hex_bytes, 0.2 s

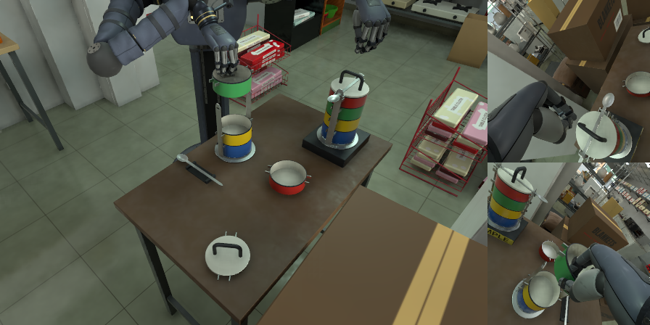R -42 470 892, 9 98 -15, 63 -17 -75, 0, tips 20 41 123, 20 53 126, 7 47 123, -12 44 121, -26 48 109. L 314 382 854, 0 100 0, -25 -1 97, 0, tips 11 -45 119, 19 -48 124, 5 -50 125, -12 -51 122, -27 -53 109. Camera 734, 0 69 73, 100 0 0

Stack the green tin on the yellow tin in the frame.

7FD7FA8587EE82F77BFFF800800800800800800800800800800800800800800800800800800800800800FFF7DC8C88688167878427F77C7828800800800800800800
